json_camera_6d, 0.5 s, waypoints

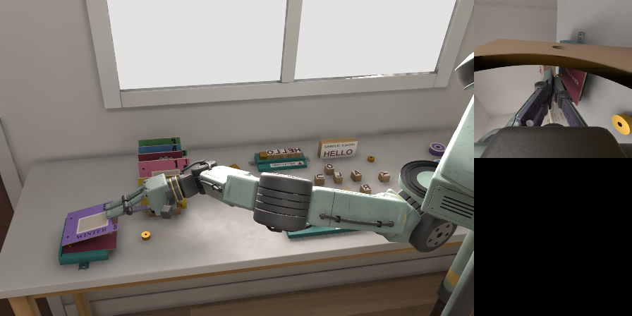R -302 132 1066, -93 34 -12, 20 77 60, 1. Base. Camera 815, 2 -81 -58
{"arm": {"position": [-0.302, 0.132, 1.066], "rotation": [-0.295, -0.538, 0.790, 0.204, 0.772, 0.602], "gripper": 0.001}, "base": [0.000, 0.000, 0.000]}

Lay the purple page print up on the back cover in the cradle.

{"arm": {"position": [-0.303, 0.138, 1.068], "rotation": [-0.295, -0.539, 0.789, 0.196, 0.774, 0.602], "gripper": 0.000}, "base": [0.000, 0.000, 0.000]}
